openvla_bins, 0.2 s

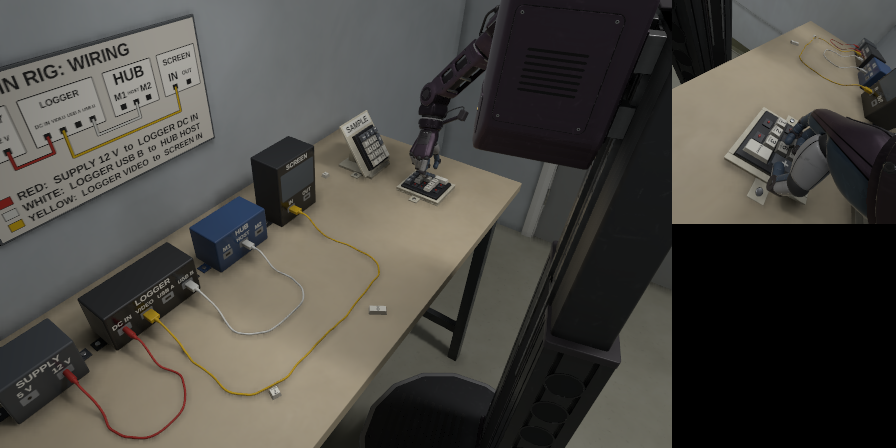R 260 -138 1272, 28 77 58, -60 61 -52, 16, tips 14 20 91, 14 59 92, 5 36 62, -9 34 55, -18 33 50. Base. Camera 730, 0 -78 -63

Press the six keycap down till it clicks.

131 130 134 128 128 128 50 128 128 128 128 128 128 128 128 128 128 128 128 128 128 128 128 128 128
